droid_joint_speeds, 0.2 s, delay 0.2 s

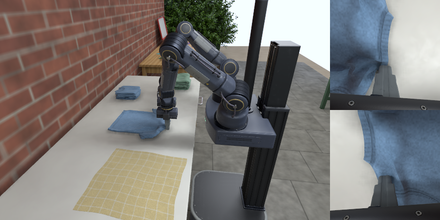R joints -9 52 10 110 -49 33 -29, 410 -61 815, 0 5 -100, 100 0 0, 0. L joints -6 51 14 115 -58 33 -22, 386 67 814, 0 -5 -100, -100 1 0, 0. Torso joints 530. Base. Camera 212 1088 1457, 16 -88 -46, -99 -17 -3

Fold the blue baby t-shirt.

[-0.01, 0.00, -0.01, 0.02, -0.01, -0.01, 0.01, 0.97, 0.00, -0.02, 0.01, 0.01, 0.01, 0.00, 0.00, 0.97, 0.000, 0.000, 0.000, 0.00]
